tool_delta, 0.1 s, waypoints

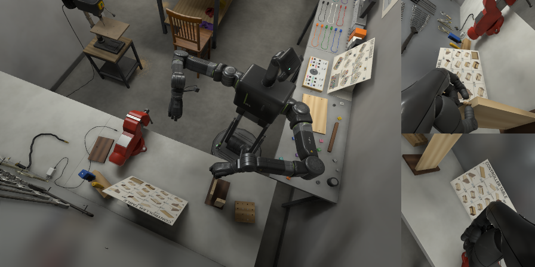R -141 1049 569, -17 98 0, 0 0 -100, 0, tips 21 44 80, 18 47 124, 6 44 74, -10 40 66, -23 39 60. L 83 1094 244, -17 95 -24, 98 13 -18, 6, tips 17 -31 106, 18 -60 108, 7 -44 67, -10 -42 58, -22 -41 53. Base. Camera 1380, -1 91 41, 100 1 0

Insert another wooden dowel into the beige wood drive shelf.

R501500500500500500500t501499500i500501501m500500500r500500500l500500500 L498500497499501500499t501498501i500499500m500501504r500500505l501501504 B499501500
